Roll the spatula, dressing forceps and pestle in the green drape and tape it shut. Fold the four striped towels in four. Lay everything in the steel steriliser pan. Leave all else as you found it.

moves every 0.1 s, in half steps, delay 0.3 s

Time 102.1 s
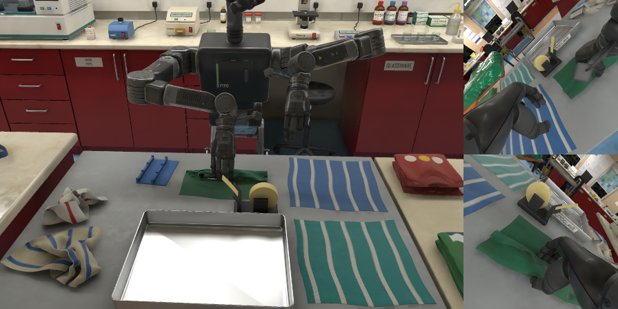C530 R500674519500600499495499400042t515520624i521576626m504577626r488576621l472572609e425618567 L550644532500600500518500598034t515478624i524429626m506429625r490460566l479461559e623589596

R499498525t500512498i500492499m500496499r500499500l500499500
R499498525t500504499m500497500l500497500
R500498523t499500500l500497500
R500498523t500498501i500499500l500497500
R500498523i500499500
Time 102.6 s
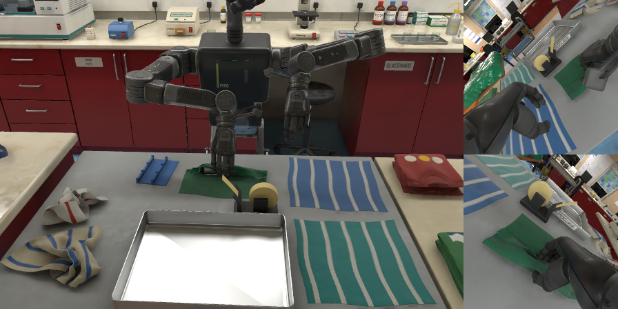C530 R501674524500600499495499400026t516531623i521569625m504573625r488575621l472572609e424618568 L550644532500600500518500598034t515478624i524429626m506429625r490460566l479461559e623589596

R500498521t500498500l500498500
R499498518t500499500
R499498513t500499500
R499500509t500499500
R499500506
